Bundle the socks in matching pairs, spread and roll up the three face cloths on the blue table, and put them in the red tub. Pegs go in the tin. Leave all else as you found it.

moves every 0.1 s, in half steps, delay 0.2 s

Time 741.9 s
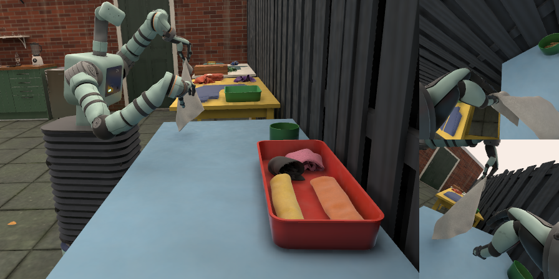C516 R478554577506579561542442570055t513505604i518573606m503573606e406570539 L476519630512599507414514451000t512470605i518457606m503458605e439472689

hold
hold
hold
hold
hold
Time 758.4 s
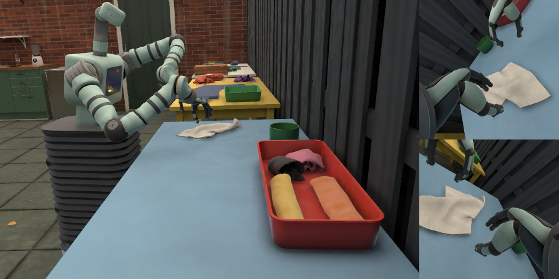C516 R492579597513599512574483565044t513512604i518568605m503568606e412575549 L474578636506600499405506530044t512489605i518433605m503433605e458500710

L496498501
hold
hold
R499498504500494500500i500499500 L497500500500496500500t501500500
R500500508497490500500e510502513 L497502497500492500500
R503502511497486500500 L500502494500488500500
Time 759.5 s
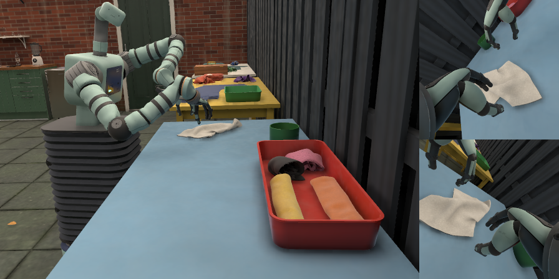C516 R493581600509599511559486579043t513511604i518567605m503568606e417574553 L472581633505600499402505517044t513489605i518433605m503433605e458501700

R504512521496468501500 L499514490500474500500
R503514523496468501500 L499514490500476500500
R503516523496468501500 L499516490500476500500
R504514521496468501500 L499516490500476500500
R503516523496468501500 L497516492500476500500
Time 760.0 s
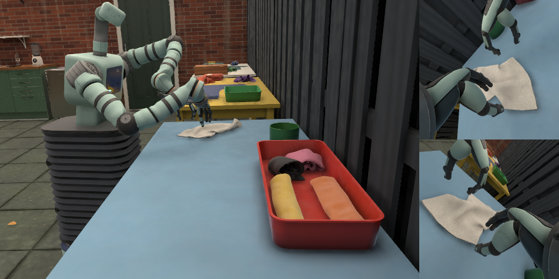C516 R494585606505599510535489593043t513511604i518567605m503568606e423571557 L472585630504600500400504495044t513489605i518433605m503433605e457502691

R503516523496470501500 L497518492499474501500
R503516525494470500500 L499518490499474501500
R503518525493468499500 L499518490499474501500
R501520524493468501500 L497520492500474500500
R501520521494470500500 L497520494500476500500
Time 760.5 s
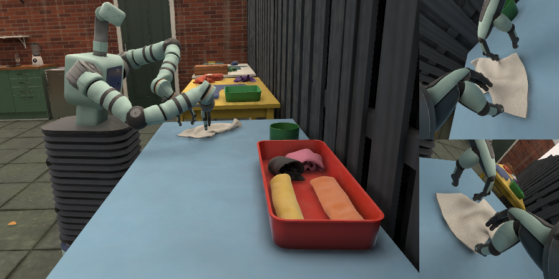C516 R496591611501600507505493600043t513511604i518567605m503568606e430567564 L472591627503600501404503471044t513489605i518433605m503433605e454506681

R500520514496476499500 L496520496499482501500
R500518508496484499500 L496520499499488501500
R499516504497492500500 L499518501500492500500
R497512503 L500512503
L499504501
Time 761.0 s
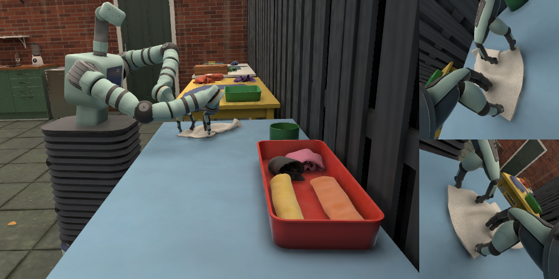C516 R497598615500600502480498598043t513511604i518567605m503568606e435564573 L472598625501600501412502452044t513489605i518433605m503433605e452511674

hold
R497498500
hold
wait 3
R497500503 L499500501
R497502503 L499504501
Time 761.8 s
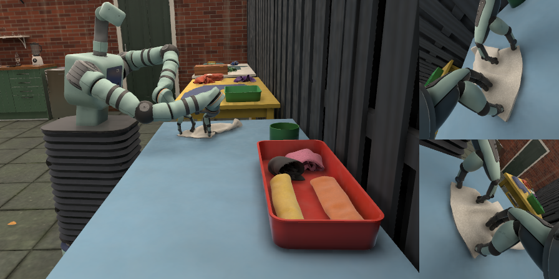C516 R497600615499600502479498598043t513511604i518567605m503568606e435564573 L472600625501600501413502451044t513489605i518433605m503433605e452513673

R499502501m500499500 L497506503
R497502500m500499500 L497508503
R497504500t500501501 L499508501t499499500
R499502501m500500499
R499502501 Li500501500
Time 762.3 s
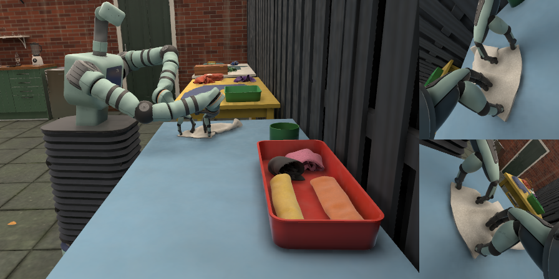C516 R497600615500600502479498598043t512511604i518567605m503567605e435564574 L472601625502600501413502451044t513489605i518432605m503433605e452513673

Ri500501500 L499504501
Rt501501500
R499504501
Ri500499500m500500501 Li500501500
Rt501511498i500493499m500498500 L499502501t500489499i500507499m500503500
R499502501t502520496i500488498m500494500 Lt501480496i500513498m500506499
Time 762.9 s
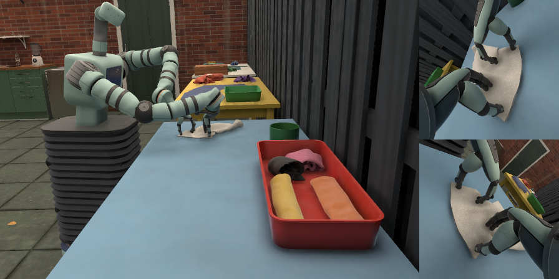C516 R497600616500600502479498598043t512511605i518567605m503567604e435564574 L472601625502600501413502451044t513489605i518433605m503433605e452514673

Rt502526494i500484497m500492499 Lt502474494i499516497m501509498
Rt502521494i499485497m500491499 L497502503t502479494i499514497m501510498
R497502500t501510497i500491498m500493499 L497502503t501491498i500508499m500508500
Rt500501500i500496500m500496500 Lt500501501i500502500
R497502500499500499500t499498501i500498500 Lt499504502i500500501
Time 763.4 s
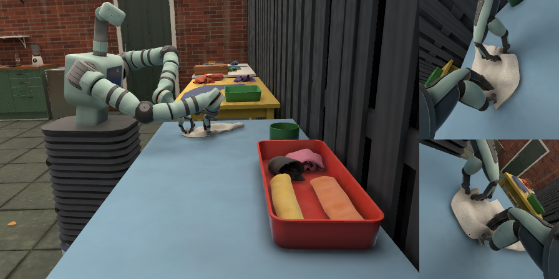C516 R497600616499600502479498598010t514533601i517553603m503559604e435564574 L472601625502600501413502451007t514465600i517449603m504442603e452514673

Rt499496502i500499501m500498501 L497502500t499504502m500502501
Rt499496502i500500501 Lt499505502i500499501m500501501
R499504499t499496502i500501501m500499501 Lt499504502i500498501
L497504500t499504501
Rt499497501 Lt499504501i500498501m500501501
Rt500495501i500503501m501500500 Lt500506501i501496501m500500501
Rt500492501i500505501m500502500 Lt500508501i501493501m500498501
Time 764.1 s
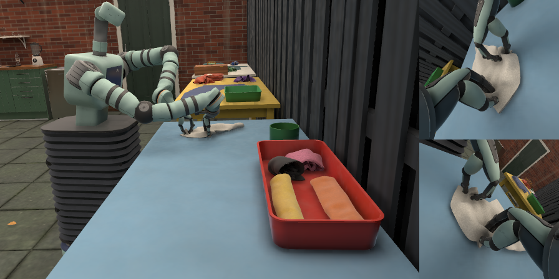C516 R497600616500600502479498598014t513528603i518553605m503557605e435565574 L472601625502600501413502451012t513471603i517448604m503444604e452514672

Rt500492501i500506501 L499504501t500508501m500497501
Rt500492501i500507501m500502501 Lt500507501i500493500
Rt500493501i500507501 L499502501t500507501i500494500m500497501
R499504501t500499500i500501500 Lt500500501i500499500m500498501
Rt500506499i500497499m500499500 Lt500492498i500506499m500501500
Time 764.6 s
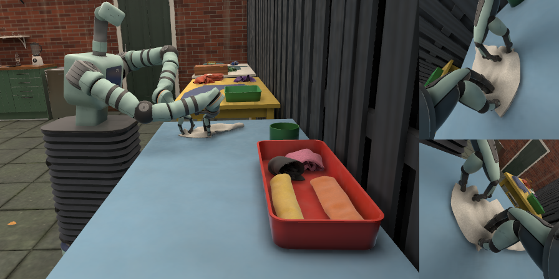C516 R497600616500600502479498598022t513523604i517556605m503559605e435564574 L472601625502600501413502451022t513478604i518444605m503442604e452514673

R497504500t501512497i500493498m500497499 Lt501483496i499511498m500504500
Rt501518495i500489497m500495498 Lt502477492i499514496m500506498
Rt502519493i500488496m500494498 Li500511497m500506499
Rt502515494i499489497 L497502500t502487495i500509497m500506499
Rt501514494m500495499 Li500510497
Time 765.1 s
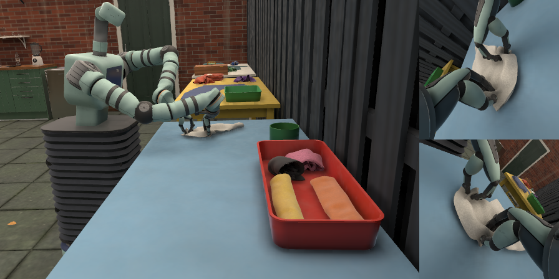C516 R497600616500600502479498598009t513532602i518551604m503556604e435565574 L472601625502600501413502451005t514466601i517451603m503445603e452514673

R497504500i499489496 L496502501t501487494i499511496m500505499
Rt502515494i500488496m501494499 Lt501486494i499512496m500505499
L499504501
hold
Rt502516493i499487495m500493498 Lt501487494
Lt501485493i500512495m500505499
Lt502484493
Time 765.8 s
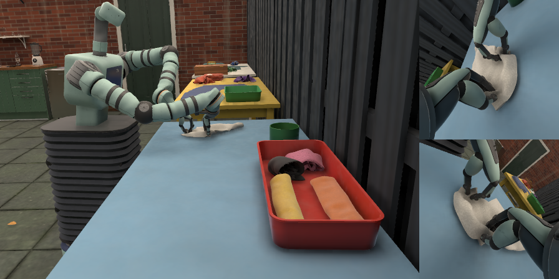C516 R497600616500600502479498598006t514533602i518550604m503554604e435565574 L472601625502600501413502451003t514465602i518451604m503449603e452514673

R499506499 L497502500
Li499513495
R499504499 Lm501505499
Lt501483493
hold
Lm500506498
Rt502517493 Lt501483492i498514494
hold
hold
Ri499487495
L497504503
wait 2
R500496500i499486495 L497494503499502501500
R501486501500502500500 L496484504
R503472503501504501500m500493498 L499470507500504500500i500515494
